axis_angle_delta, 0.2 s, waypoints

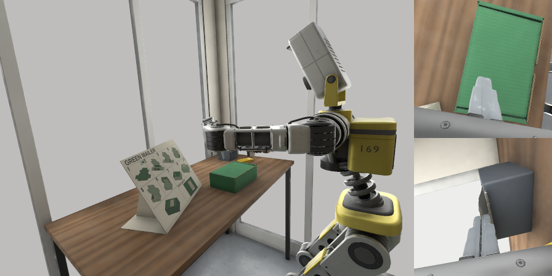R 718 -402 88, 97 23 -7, -7 -1 -100, 0. L 541 39 154, 0 -42 -91, -100 -1 0, 0. Base. Camera -85 850 438, 66 -74 -17, -75 -66 -7

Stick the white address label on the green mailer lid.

right position: 0.0 0.0 3.0; rotation: -0.32 0.57 0.76 0.7; gripper: 0.2
left position: -0.1 0.1 0.0; rotation: 0.76 0.52 0.39 0.3
base: 0.0 0.0 0.0
